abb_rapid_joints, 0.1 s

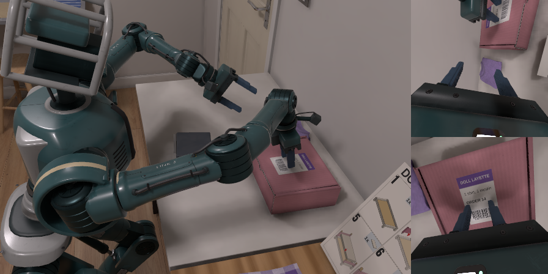R joints 104 3 -107 57 -81 77 54, 606 -13 93, 24 -2 -97, -2 -100 2, 39. L joints 101 61 -91 128 48 -59 -25, 519 166 196, 82 -26 -50, -48 13 -86, 71. Torso joints 252. Base. Camera 162 -793 830, 19 77 -61, 98 -21 3
T_ROB_R: MoveAbsJ [104.1,3.4,-106.9,57.3,-81.3,77.1,53.6], vmax, fine, tool0;
T_ROB_R: g_MoveTo 39.1;
T_ROB_L: MoveAbsJ [101.1,60.7,-91.1,128.3,48.3,-58.6,-24.6], vmax, fine, tool0;
T_ROB_L: g_MoveTo 70.7;
Set_torso [252.1];
Set_base [0.0,0.0,0.0];

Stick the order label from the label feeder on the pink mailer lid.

T_ROB_R: MoveAbsJ [104.8,4.8,-107.0,61.3,-81.5,76.8,56.2], vmax, fine, tool0;
Set_base [-0.1,0.0,0.0];
